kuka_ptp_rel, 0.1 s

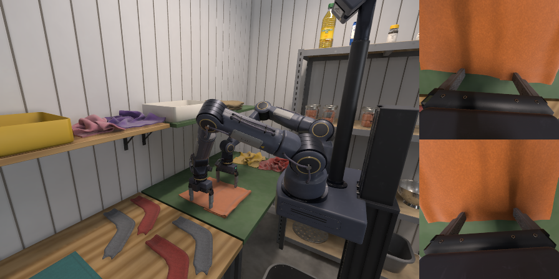R joints 4 75 29 84 -68 53 -28, 498 -32 23, -2 0 -100, 100 -1 -2, 110. L joints 18 61 17 91 -58 42 -52, 499 215 23, -2 0 -100, -100 1 2, 110. Torso joints 591. Base. Camera -39 904 585, 56 -79 -27, -82 -58 1

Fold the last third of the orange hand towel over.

R: PTP_REL {A1 0.00, A2 0.12, A3 -0.06, A4 -0.06, A5 -0.05, A6 -0.08, A7 0.01}
L: PTP_REL {A1 0.00, A2 0.27, A3 -0.13, A4 -0.13, A5 -0.12, A6 -0.17, A7 0.05}
